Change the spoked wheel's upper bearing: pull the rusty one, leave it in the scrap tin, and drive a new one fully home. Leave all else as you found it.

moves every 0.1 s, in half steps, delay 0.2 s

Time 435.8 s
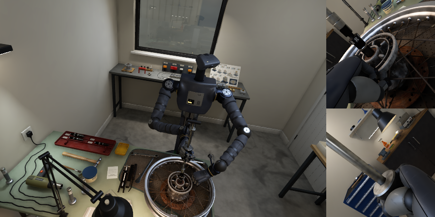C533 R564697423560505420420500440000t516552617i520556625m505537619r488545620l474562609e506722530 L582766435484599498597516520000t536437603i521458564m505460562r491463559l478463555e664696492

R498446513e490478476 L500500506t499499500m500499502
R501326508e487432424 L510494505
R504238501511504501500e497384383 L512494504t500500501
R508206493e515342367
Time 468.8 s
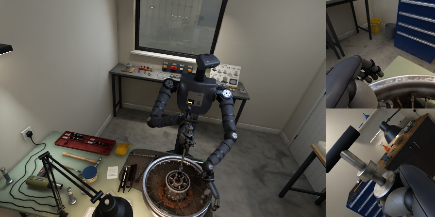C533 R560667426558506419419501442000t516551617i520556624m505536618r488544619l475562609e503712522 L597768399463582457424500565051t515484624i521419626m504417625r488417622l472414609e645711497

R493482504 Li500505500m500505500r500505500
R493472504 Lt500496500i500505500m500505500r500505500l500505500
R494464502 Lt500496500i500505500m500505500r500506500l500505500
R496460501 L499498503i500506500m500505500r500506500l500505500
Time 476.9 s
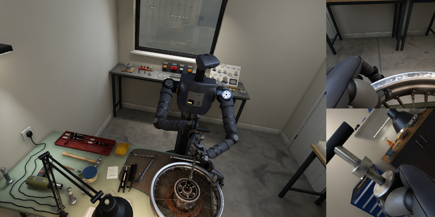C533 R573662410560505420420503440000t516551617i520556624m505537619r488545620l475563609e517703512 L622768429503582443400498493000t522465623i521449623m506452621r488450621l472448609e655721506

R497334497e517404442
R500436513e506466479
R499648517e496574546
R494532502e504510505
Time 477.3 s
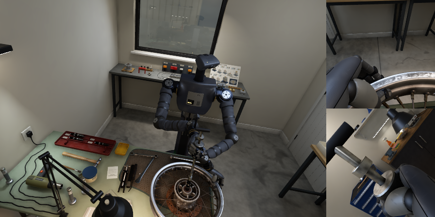C533 R573662410560505420420503440000t516551617i520556624m505537619r488545620l475563609e517702512 L622768429503582443400499493000t522465623i521449623m504453621r488450621l472448609e655721506

R497334497e515404442 Lt497461478
R500436513e504466480
R501646516e494574546
R496530501e502510506
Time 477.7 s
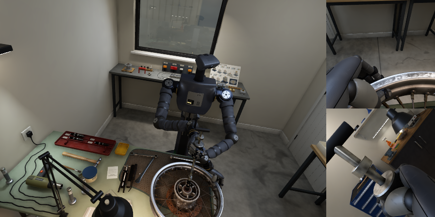C533 R573663410560505420420503440000t516551617i520556624m505537619r488545620l475563609e517702512 L621768429503582443400499493000t522465623i521449623m504453621r488450621l472448609e655721506

R497334497e515406444
R500436513e504466480
R503646516e494574546
R496530501e502510506
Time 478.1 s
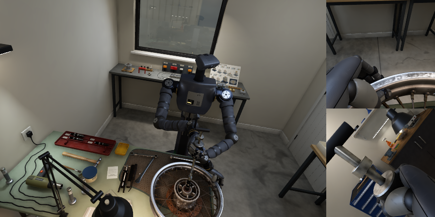C533 R573662410559505420420503441000t516551617i520556624m505537619r488545620l475563609e517703512 L621768429503582443400499493000t521465623i521449623m504453621r488450621l472448609e655721506

R497334497e515404442 Lt497462479i498523487m502509494
R502436512e503466478
R503646516e494574546
R496530501e502510506
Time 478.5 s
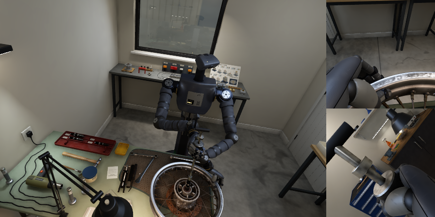C533 R572662410559505420420503441000t516551617i520556624m505537619r488545620l475563609e517703512 L621768429503582443400499493000t521465623i521449623m503453621r488450621l472448609e655721506

R497334497e515404442
R502436512e503466478
R504646513e494572546 Lt496462479i498523487m502510494
R497530499e502510506
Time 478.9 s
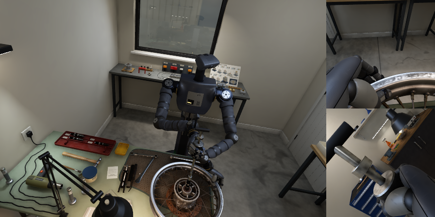C533 R572663410559505420419503441000t516551617i520556624m505537619r488546620l475563609e517703512 L621768429503582443400498493000t521465623i521449623m503453620r488450621l472448609e655721506

R497332497e513404443
R502436512e501466478
R504648513e494572546
R497530499e502510506
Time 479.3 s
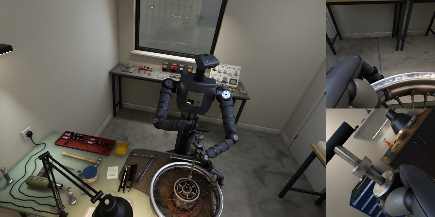C533 R572662410559505420419503441000t516551617i520556624m505537619r488545620l475563609e517703512 L621768429503582443400498493000t521465623i521449623m505453621r488450621l472448609e655721506

R499332496e515404442
R504436511e503466478
R504670513e492582553
R500674506e497580554
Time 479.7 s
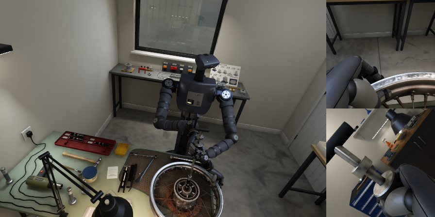C533 R572662411559505419419503441000t516551617i520556624m505537619r488545620l475563609e517703512 L621768430503582443400498493000t521466623i520449623m505453621r488450621l472448609e655721507

R501560508e502524520
Re501496497
R501486510
hold
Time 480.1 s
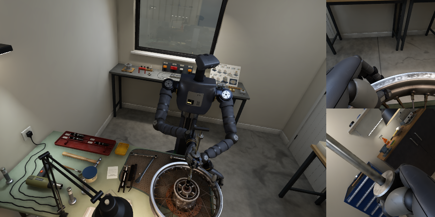C533 R573690411560505420420503441000t516551617i520556624m505537619r488546620l475563609e516716521 L621768429503582443400498493000t521466623i520449623m505453621r488450621l472448609e655721507

R499486509
R500480513 Lt495461479
R496450514
R496334506e501418445
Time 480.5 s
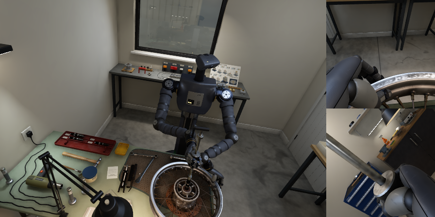C533 R573690412560506420420503441000t516551617i520556624m505537619r488546620l475563609e516716521 L621768429503582443400498493000t521466623i520450623m505453621r488450621l472448609e655721506

R497258503e511370418
R499434511e501464477
R502646512e492574547
R497524505e499508504
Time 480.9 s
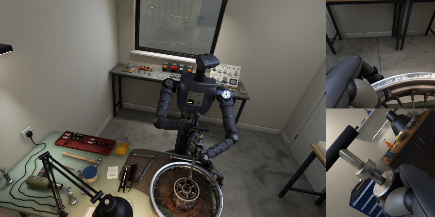C533 R572661411559505419419503441000t516551617i520556624m505537619r488546620l475563609e517702512 L621768429503582442400498493000t521466623i520450623m505453621r488450621l472448609e654721506

R498334501e511404444
R502438512e502466480
R503646514e490574547
R497526503e499506504
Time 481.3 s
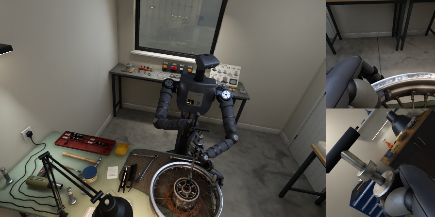C533 R572660411559505419419503441000t516551617i520556624m505537619r488546620l475563609e517702512 L621768429503582443400498493000t521466623i520450623m505453621r488450621l472448609e655721506

R499336498e513406445
R501436510e502468480
R503642514e490574546
R499524503e499504503
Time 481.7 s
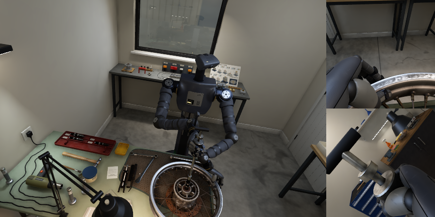C533 R572660411559505419419503441000t516551617i520556624m505537619r488546620l475563609e517701512 L621768429503582443400498493000t521466623i520450623m505453621r488450621l472448609e655721507

R499336496e513404445
R503438509e502468480
R504638513e490574546
R499522503e497504503
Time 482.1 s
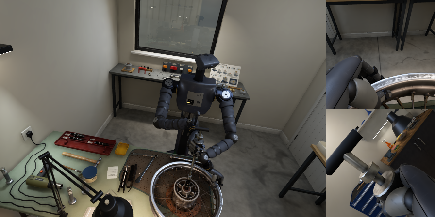C533 R572660411559506419419504441000t516551617i520556624m505537619r488546620l475563609e517701512 L621768430503582442400498493000t521466624i520450622m505454621r488450621l472448609e655721506

R499336496e513402445
R503440509e502466480
R504636513e490574546
R499528504e497508505
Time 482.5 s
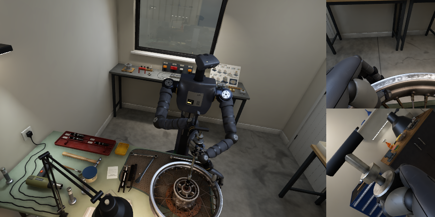C533 R572660411559506419419504441000t516551617i520556624m505537619r488546620l474563609e517701512 L621768430503582442400498493000t521466624i520450622m505454621r488450621l472448609e655721507

R501332496e515398442
R503422508e502456474 Lt495461479m500510493
R504634513e489574544
R498478501508502499500e504476488 L501494504500500500500
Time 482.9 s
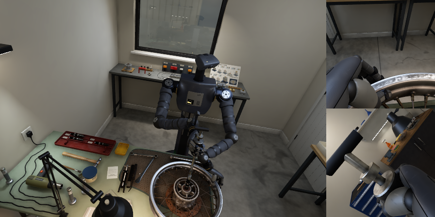C533 R572660411559506419419504442000t516551617i520556624m505537619r488546620l474563608e517701512 L621768430503582442400498493000t521466624i520450622m505454621r488450621l472448609e655721507

hold
R506420506503500503500
Rr500497499l497499500
hold
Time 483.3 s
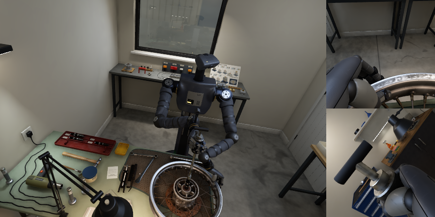C533 R571661411558504419419504442000t516551617i520556624m505537619r488546620l475563608e517702512 L621768429500582442400496494000t520466623i520450622m505453620r488450621l472448609e656721507

R501534504
R503624516506502506500e490564541
R502598518
R501398508e507440464
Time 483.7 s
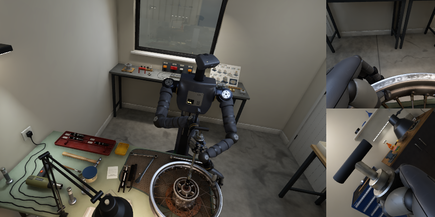C533 R572663412559504419419503441000t516551617i520556624m505537619r488546620l475563609e517704513 L621768430501582442400496493000t520466624i520450622m505454620r488450621l472448609e655721507

R503320508506502504500e513400439 L502496506
R506514517e495506504
R501626516e487570544
R500490506e501484491
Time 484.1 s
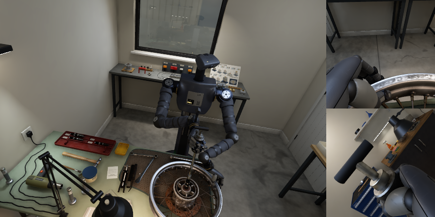C533 R572660412558506419419503442000t516551617i520556624m505537619r488547620l474564609e517702512 L621768429500582442400496494000t520466624i520450622m505454620r488450621l472448609e655721507

R503330503e514398441
R504468513e499480490
R502636518e487578549
R499530509e497508505
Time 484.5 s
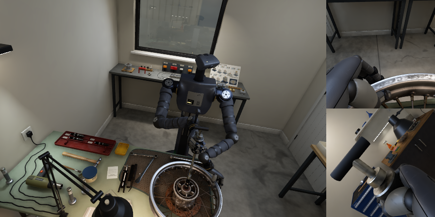C533 R572660412558507419419504442000t516551617i520556624m505537619r488547620l474564609e517701512 L621768429500582442400496493000t520466624i520450622m505453620r488450621l472448609e656721507

R502336499e515400442
R505426509e502456474
R502638518e485576549
R498478507506500500500e503480491 L501492508497500499500
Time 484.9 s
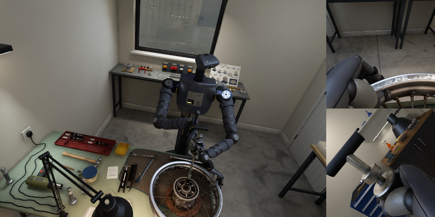C533 R572660412558506419419504442000t516551618i520556624m505537619r488546620l474564609e517701512 L621768429501582442400496493000t520466624i520450622m505453620r488450621l472448609e656721507

hold
hold
hold
hold
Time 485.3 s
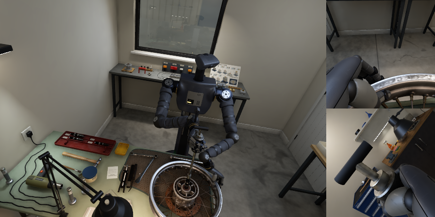C533 R572660412559503419419504442000t516551617i520556624m505537619r488546620l474564609e517703513 L621768429499581442400494494000t519466624i520450622m505453620r488450621l472448609e657721507

R501590510509502508500e492542526
R502652518509502510500e485574549 L501494504t498462479m501511492
R501510508511502507500e497494497
R501314502e514390434
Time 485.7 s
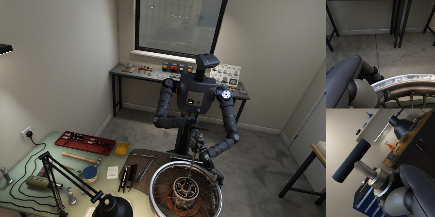C533 R572666413559503419419502441000t516551617i520556624m505537619r488546620l474564609e516707515 L621768430499581441400494494000t519466624i520450622m505453620r488450621l472448609e656721507

R504424513e503454472 L503494508501498497500
R503646516e487576549
R499474503506500500500e504478488 L499492504497500499500
Re513432458
